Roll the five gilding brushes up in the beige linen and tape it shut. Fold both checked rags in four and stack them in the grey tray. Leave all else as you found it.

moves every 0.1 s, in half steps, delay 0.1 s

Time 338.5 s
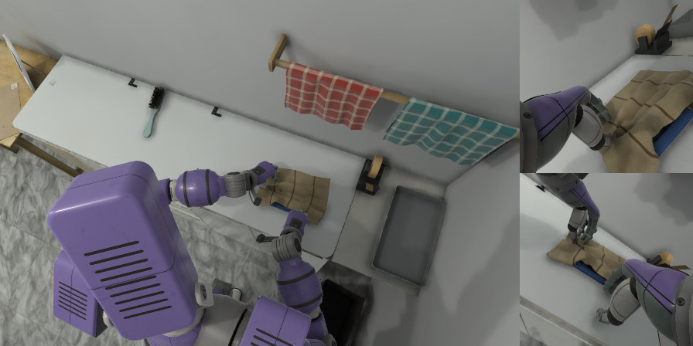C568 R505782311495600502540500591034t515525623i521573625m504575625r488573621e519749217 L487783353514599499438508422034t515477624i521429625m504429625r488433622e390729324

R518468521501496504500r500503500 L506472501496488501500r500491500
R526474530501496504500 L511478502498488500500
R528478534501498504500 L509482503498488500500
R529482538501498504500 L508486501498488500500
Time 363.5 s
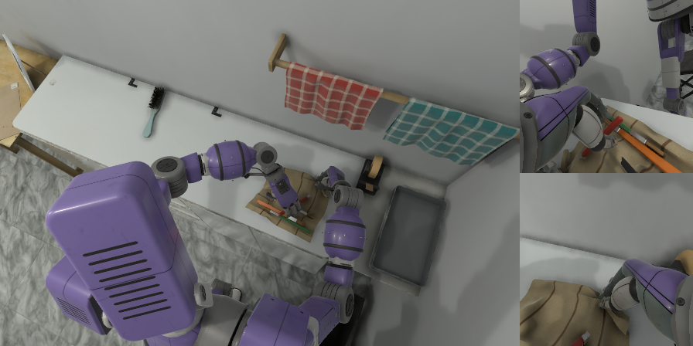C568 R530782350452587508540514591000t514541625i520552626m504551625r488547622e529741251 L500775325509598485447517583033t515477624i521430625m504429626r488428622e419713333

L506506499498498511500t500490498i500505499m500503499
L506506497498498513500t500499500i500501500m500501500
L508508499498498514500t500495499i500503500m500502500
L508510499498498514500t500503501i500500501
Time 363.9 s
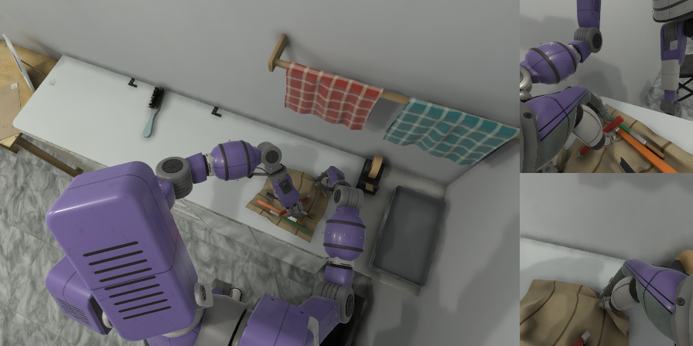C568 R530782350452587508540514591000t514541625i520552626m504551625r488547622e529741251 L501777325500599483445514582024t515472624i521433625m504432625r488432622e425713332

L506508497500498512500t500497500i500502500
L504504499499498508500t500503501i500499500
L502502500
L500502500500500502500
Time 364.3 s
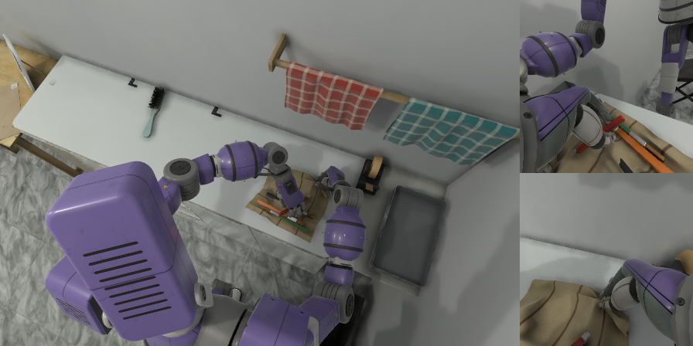C568 R530782350452587508540514591000t514541625i520552626m504551625r488547622e529741250 L502778325494598482443511581024t515472624i521433625m504433625r488432622e429712330

hold
hold
Lt500497500i500502500m500502500r500503500
Lt500495500i500504500m500504500r500505500
Lr500505500
